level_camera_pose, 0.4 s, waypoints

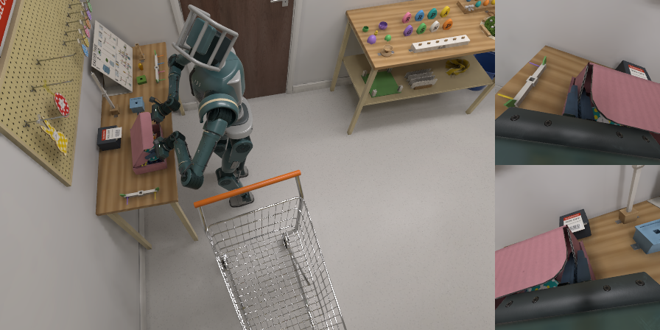R -646 1472 1129, -88 45 -15, -13 6 99, 2. L -593 1473 889, -86 45 -23, -27 -4 96, 2. Base. Camera 2412, -4 87 49, 100 4 0
R338868532412545485487506599002 L352868472414545477473496596002 B500500500

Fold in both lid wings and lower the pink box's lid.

R343877533403518484485507599000 L356877474405519476475493597000
